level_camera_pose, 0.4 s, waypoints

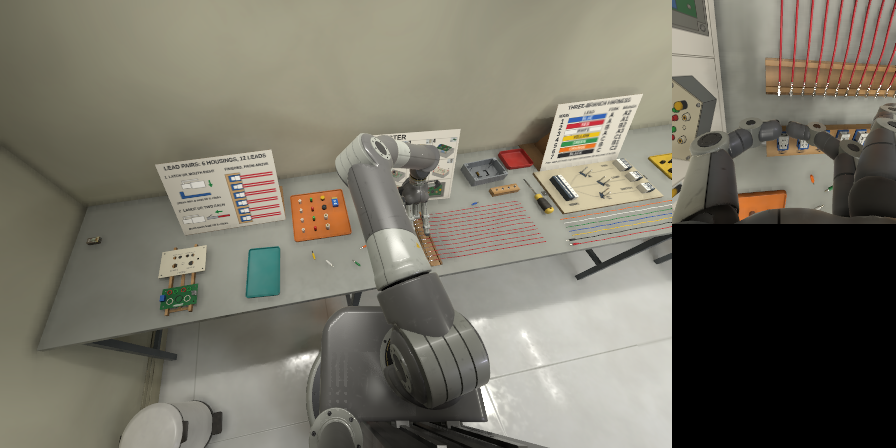R 298 928 629, 3 99 -12, 19 -12 -97, 4, tips 0 -15 157, 30 122 160, 0 13 160, -30 122 159. Base. Camera 986, 0 85 53, 100 0 0
R575732407503599488519488403004t500500500i500500500m500500500r500500500 B500500500

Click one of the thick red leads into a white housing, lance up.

R583733410503599484519484403005t500499500i500503497m500500501r500502498
